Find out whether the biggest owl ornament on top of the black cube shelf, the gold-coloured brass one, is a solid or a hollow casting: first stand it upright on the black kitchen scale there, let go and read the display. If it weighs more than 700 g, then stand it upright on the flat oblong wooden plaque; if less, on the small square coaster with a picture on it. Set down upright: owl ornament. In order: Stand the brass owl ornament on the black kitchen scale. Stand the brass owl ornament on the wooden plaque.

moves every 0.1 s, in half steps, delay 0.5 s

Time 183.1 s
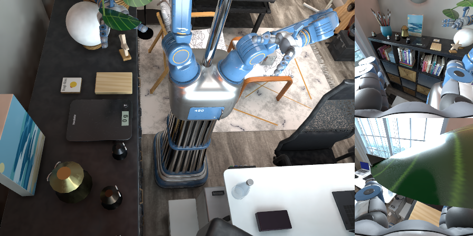C558 R471654425550518415414503450115t500428616i515570617m485570617e518623476 L596654415412520457455493589115t500572616i515429617m485429617e684677496

hold
R500498500
Re502506501 L500506500e500506500
Re504512501 L500512500e500512500
Re504520501 L500518500e500518500
Re506524502 L500522500e500524500
Re506528502 L500526500e500528500
Re506532502 L500530500e500532500
Re506536502 L500534500e500536500
R500498500e506540502 L500538500e500538500
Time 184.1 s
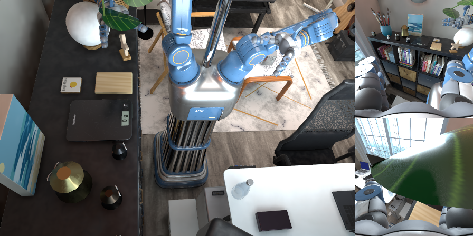C558 R471654425550518415414503450115t500428616i515570617m485570617e518624476 L596655415412520457455493589115t500572616i515429617m485429617e684678496

Re503542502 L499540502e500540500
Re502542501 L495540507e500542500
Re502542501 L487536515e500542500
Re499542502 L479536519e500542500
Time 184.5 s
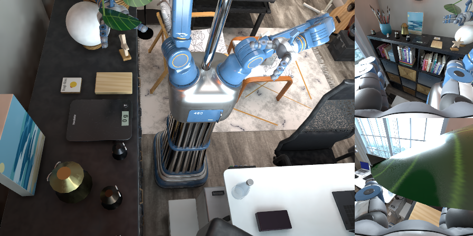C558 R471654425550518415414503450115t500428616i515570617m485570617e520630476 L596661415412520457455493589115t500572616i515429617m485429617e684684496

R482502519498500499500 L483496517
R486504512
hold
hold
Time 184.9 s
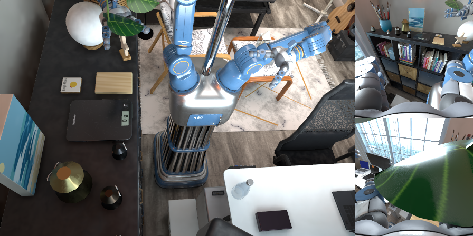C558 R474653423550520416414502449115t500428616i515570617m485570617e521641477 L599672413412519457455492589115t500572616i515429617m485429617e684696496

hold
R489500509498500499500
R488494506
R488490503
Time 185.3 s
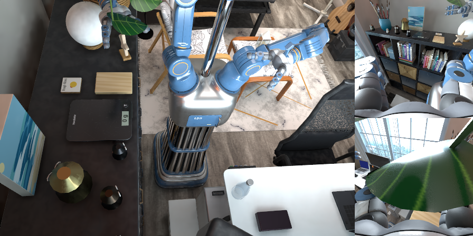C558 R473653424550519415414501450115t500428616i515570617m485570617e521641477 L598673414412519457455493589115t500572616i515429617m485429617e684696496

R491490499
R492492497
hold
hold
L503500500
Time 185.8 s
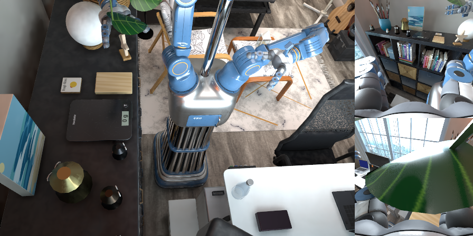C558 R472652424550519415414500449115t500428616i515570617m485570617e522641477 L597673414412520457455493589115t500572616i515429617m485429617e684695496

hold
hold
R497508508501500506500
R501520516501502513500e508504520
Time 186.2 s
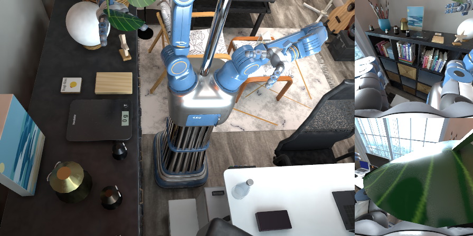C558 R471650424550519415414501449115t500428616i515570617m485570617e521641477 L596673415412520457455493589115t500572616i515429617m485429617e684695496

R504532525499502522500e514506539
R503540537500502527500e517510549
R501544540500500532500e515512555
R497544535497494535500e507516559
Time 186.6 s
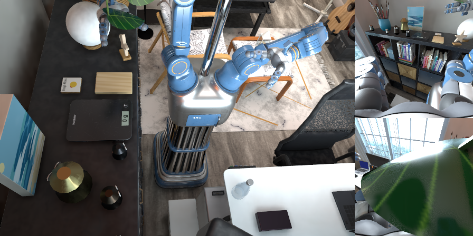C558 R471650424550519415414501449115t500428616i515570617m485570617e521641477 L596673415412520457455493589115t500572616i515429617m485429617e684695496

R493536517494486535500e490514545
R491528499493480534500
R492520484494474533500
R492516480492472531500
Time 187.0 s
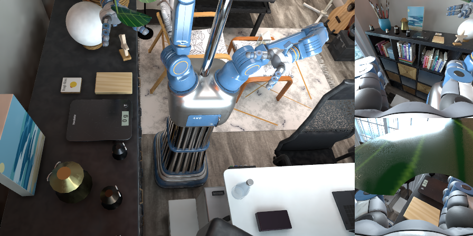C558 R472658429544527415414485451115t500428616i515570617m485570617e525643487 L597673414412520457455493589115t500572616i515429617m485429617e684695496

R494516478491472530500
R496518478491472530500
R506524460492474529500
R521532436491480523500
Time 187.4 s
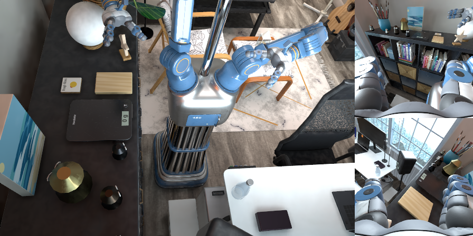C558 R471665432545534418425464444115t500428616i515570617m485570617e522645493 L597673415412520457455493589115t500572616i515429617m485429617e684696496

R538536419
R550534413498506496500e510496493
R556532415500516486500
R558530416504522478500
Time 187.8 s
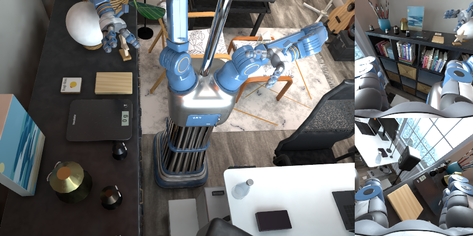C558 R470669426554542427453443433115t500428616i515570617m485570617e513645492 L596673415412520457455493589115t500572616i515429617m485429617e684695496

R560530415503524475500
R559530414504526473500
R559530414503526472500
R559530414501526474500e494496484
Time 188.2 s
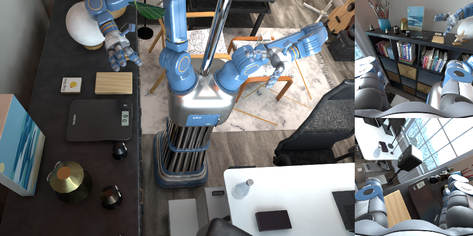C558 R479677408555542427458439433115t500428616i515570617m485570617e513644490 L596673415412520457455493589115t500572616i515429617m485429617e684695496

R559530414504526473500
R559530414504526473500
R559530414503526472500
R558530416503528472500
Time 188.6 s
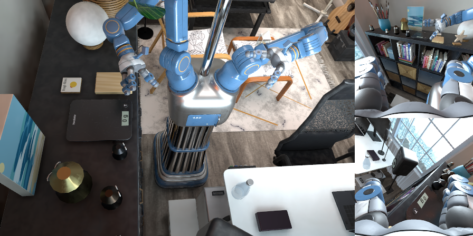C558 R492683389549534420437450441115t500428616i515570617m485570617e514644489 L596673415412520457455493589115t500572616i515429617m485429617e684695496

R559530417503526475500
R557530420504522478500e480496424
R549526432504520481500e491498430
R533518450503516485500e491502447
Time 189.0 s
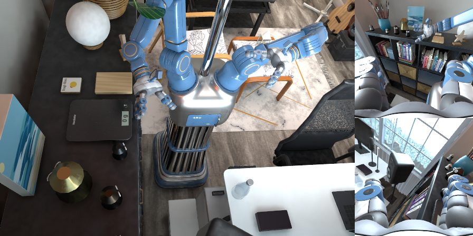C558 R504689372540528413421463451115t500428616i515570617m485570617e510643485 L596673415412520457455493589115t500572616i515429617m485429617e684695496

R516510474501510491500
R503502492
hold
hold
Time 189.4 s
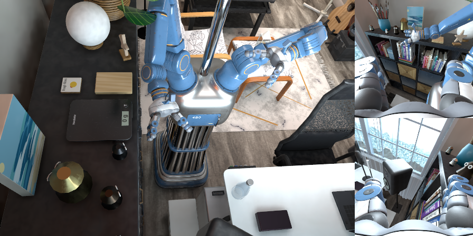C558 R516696355529524407408480466115t500428616i515570617m485570617e503643471 L596673416412520457455493589115t500572616i515429617m485429617e684695496

hold
R498504499 L501504498
R499516502e498516499 L500516500e500516500
R499534502e500534500 L499532502e500534500
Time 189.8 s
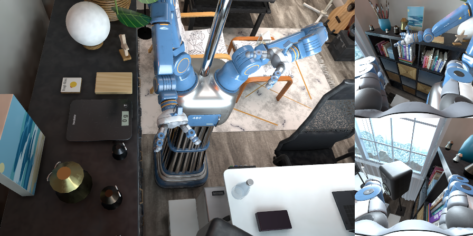C558 R521698348523523406405487473115t500428616i515570617m485570617e501643463 L596673415412520457455493589115t500572616i515429617m485429617e684695496

R500546500e500544497 L499546502e500546500
R501550498e495544494 L500552500e502548501
R500546500e495542497 L500546500e502542501
R499542502e500540500 L500538500e500540500
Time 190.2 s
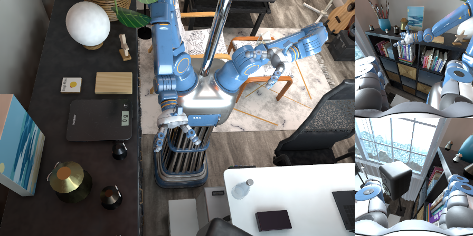C558 R521699347523523406405487473115t500428616i515570617m485570617e501643463 L597673415412520457455493589115t500572616i515429617m485429617e684696496

R499536502e503540502 L500534500e498536499
R502524501e507538507 L500524500e497532498
L502510501
R500500500
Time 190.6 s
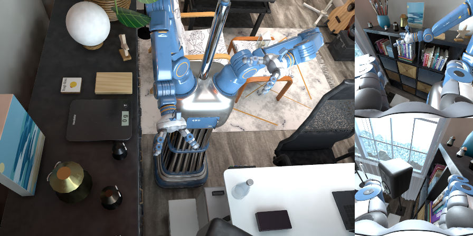C558 R521709347523523406404487473115t500428616i515570617m485570617e500654462 L596684415412520457455493589115t500572616i515429617m485429617e684707496

hold
hold
hold
hold
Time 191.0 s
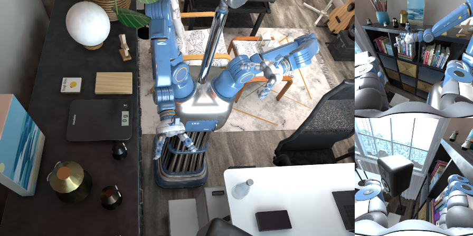C558 R521716348523523405404487473115t500428616i515570617m485570617e501660463 L596690415412520457455493589115t500572616i515429617m485429617e684713496

R500498500
R501496498501498496500
R503494495500496493500
R506492492499496492500
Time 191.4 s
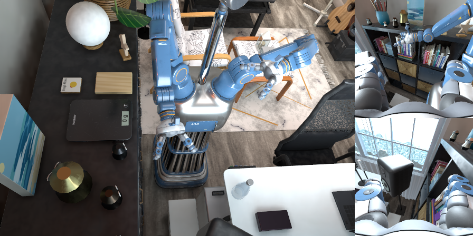C558 R521716348523523405404487473115t500428616i515570617m485570617e501661463 L596690415412520457455493589115t500572616i515429617m485429617e684713496

R508490489500494490500
R509490487502492487500
R509490484503492485500e476508485
R513492482506492485500e474510481
R515496479506490485500
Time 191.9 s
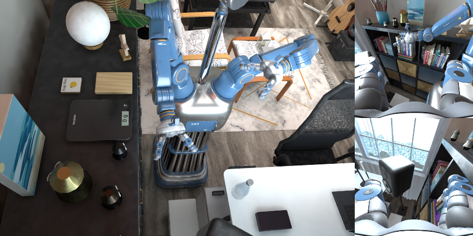C558 R521715347526522406405490472115t500428616i515570617m485570617e500661462 L596690415412520457455493589115t500572616i515429617m485429617e684713496

R516502477508490486500
R519506474510490485500 L500500500
R523510472512490487500
R523516472514490490500e499508460
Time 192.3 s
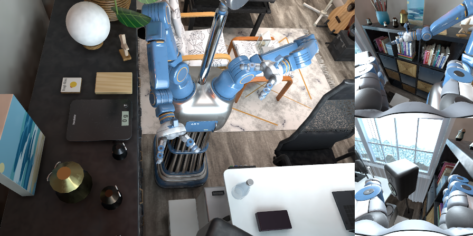C558 R523713344532521408406499467115t500428616i515570617m485570617e497662460 L597690415412520457455493589115t500572616i515429617m485429617e684713496

R525520471515492493500e510506458
R534524470517492497500e518504454
R532526469517494500500e523504455
R529524469518496503500e526504460
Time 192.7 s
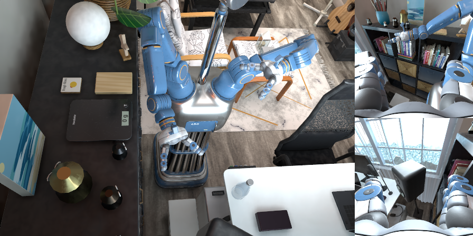C558 R527713339541523412409512460115t500428616i515570617m485570617e493664454 L597690415412520457455493589115t500572616i515429617m485429617e684713496

R528520471515496506500e534502463
R526516474513498509500e542500469
R527510475511500513500e546498474
R527502475508502513500e547498479
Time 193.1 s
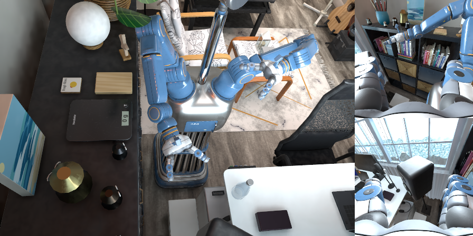C558 R533718332548530418413521456115t500428616i515570617m485570617e494666445 L596690415412520457455493589115t500572616i515429617m485429617e684713496

R523494477505504513500e549496486
R521488481501504516500e550496492
R520480482498504516500e548496498
R519474484498506513500e546496501
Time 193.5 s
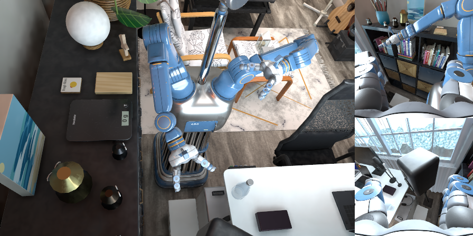C558 R539722326549542424413523456115t500428616i515570617m485570617e501666436 L596690415412520457455493589115t500572616i515429617m485429617e684713496

R518468486496506512500e542496503
R515466489495506511500e537496507
R513468492493504510500e531496508
R512472494494504508500e524496507
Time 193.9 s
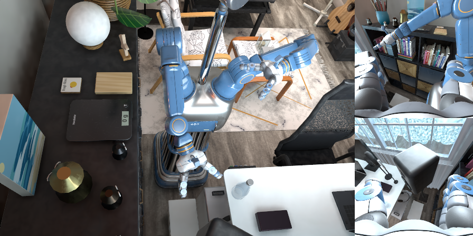C558 R544722321543550424410515459115t500428616i515570617m485570617e512666433 L596690415412520457455493589115t500572616i515429617m485429617e684713496

R510478497495504507500e520498507
R506484499e514500505
R503490500497500500500e506500502
Re503500500
